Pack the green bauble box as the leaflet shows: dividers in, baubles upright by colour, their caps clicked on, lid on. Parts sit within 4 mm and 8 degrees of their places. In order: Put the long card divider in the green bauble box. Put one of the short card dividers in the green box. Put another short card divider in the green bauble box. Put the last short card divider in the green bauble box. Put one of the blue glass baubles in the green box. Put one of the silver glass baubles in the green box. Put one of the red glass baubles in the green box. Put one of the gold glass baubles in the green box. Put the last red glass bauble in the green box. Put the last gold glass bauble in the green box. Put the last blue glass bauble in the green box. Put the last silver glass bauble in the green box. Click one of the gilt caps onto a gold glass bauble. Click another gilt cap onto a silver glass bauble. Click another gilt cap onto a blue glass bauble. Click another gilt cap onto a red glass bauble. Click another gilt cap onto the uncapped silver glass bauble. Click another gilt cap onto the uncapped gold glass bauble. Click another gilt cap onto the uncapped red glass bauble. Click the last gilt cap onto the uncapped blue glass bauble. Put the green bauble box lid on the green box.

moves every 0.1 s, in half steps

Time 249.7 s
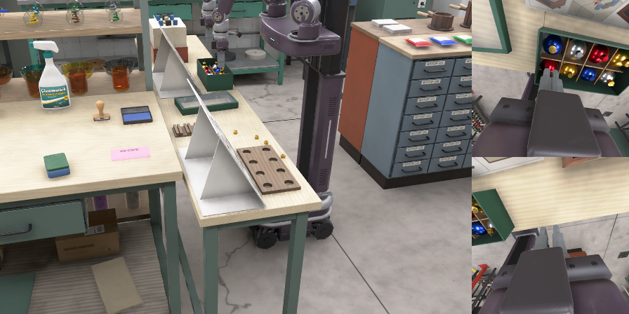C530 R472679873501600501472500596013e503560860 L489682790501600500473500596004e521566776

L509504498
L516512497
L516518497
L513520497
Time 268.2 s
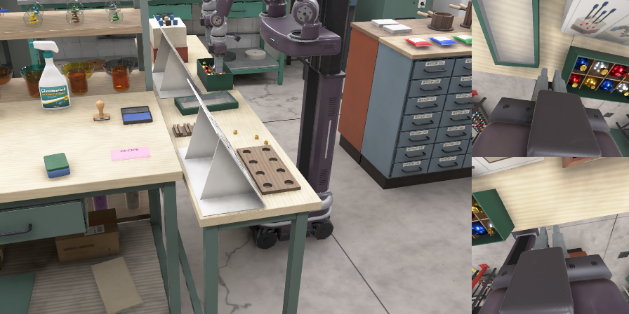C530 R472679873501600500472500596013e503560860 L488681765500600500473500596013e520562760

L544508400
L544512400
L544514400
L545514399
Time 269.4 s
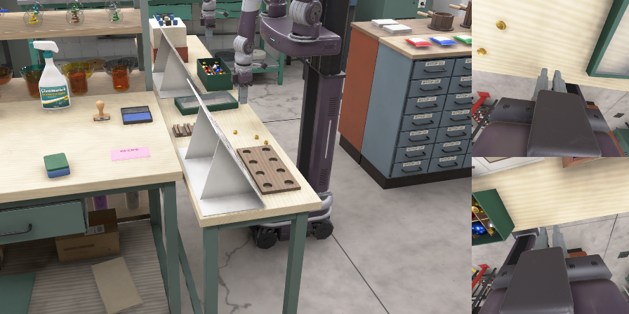C530 R472679873501600501472500596013e503560860 L514690701500600501473499596013e531567715

L544514400
L544514400
L544514400
L544514400
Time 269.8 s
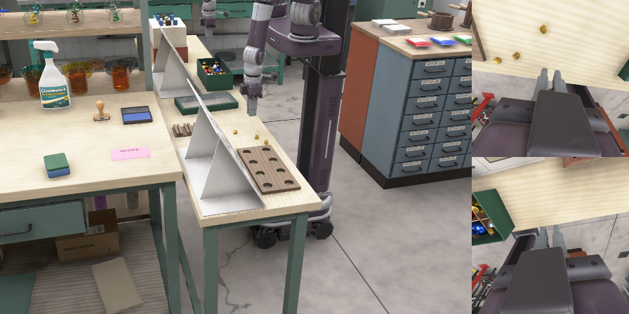C530 R472679873500600501472500596013e503560860 L523693680500600501473499596013e539572702

L544514400
L542514401
L540514405
L535510421497500500500
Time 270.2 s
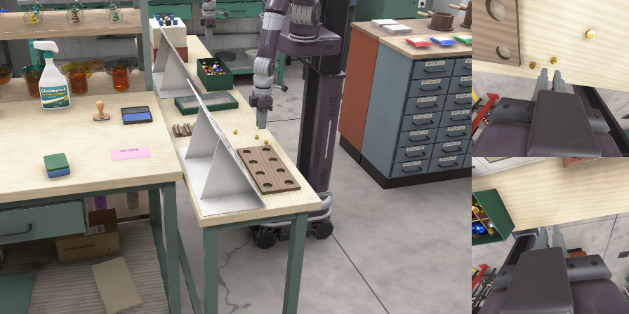C530 R472679873500600501472500596013e503560860 L531696659500600501473499596013e547580691

L528506440
L517504462
L510502481
hold
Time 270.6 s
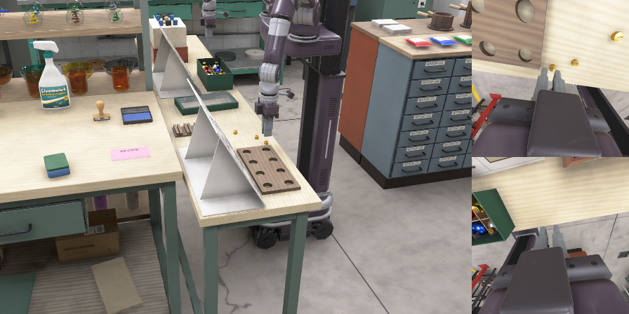C530 R472679873500600501472499596013e503560860 L535697650500600500473500596013e550584687

hold
L501498502
hold
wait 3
L501498504
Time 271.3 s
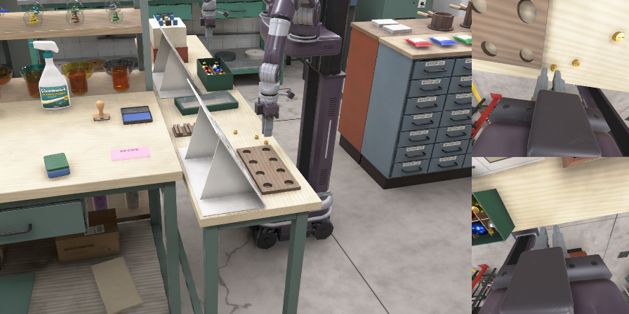C530 R472679873500600501472499596013e503560860 L535697649501600500473500596013e550584687

hold
hold
hold
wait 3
L495514507
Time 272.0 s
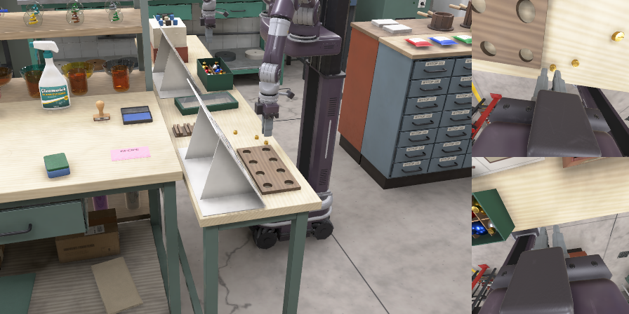C530 R472679873501600501472499596013e503560860 L535697650501600500473500596013e550584687

L491530511
L491530508
L497520503
L503514503
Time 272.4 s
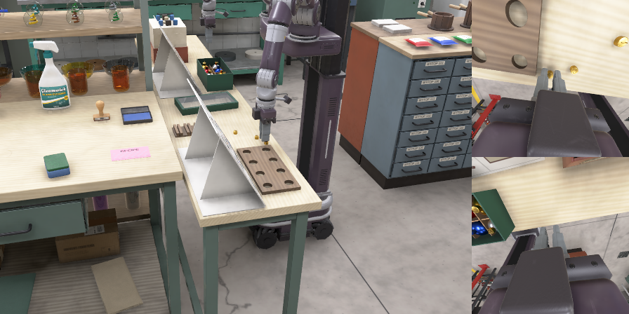C530 R472679873501600501472499596013e503560860 L533703651501600500473500596013e548588686

L504508502
L501504502
hold
hold
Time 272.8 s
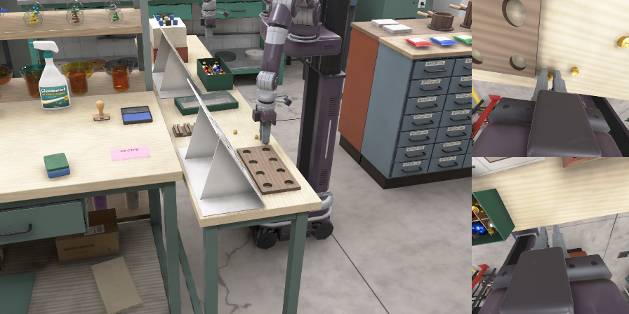C530 R472679873500600501472499596013e503560860 L533705651501600500473500596013e548590686

hold
L501498502500500500487
hold
hold
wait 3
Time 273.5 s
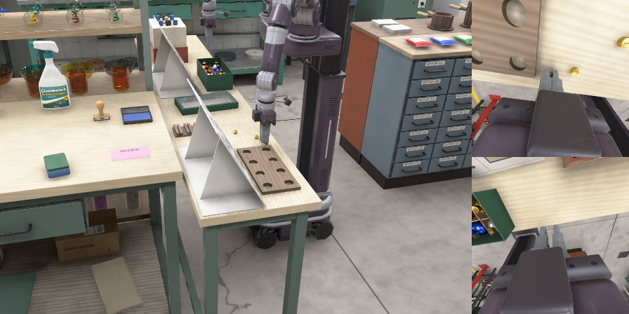C530 R472679873500600501472499596013e503560860 L533705651501600500473500596004e548590686

L503494500
L503488503
L499466508
L494448521
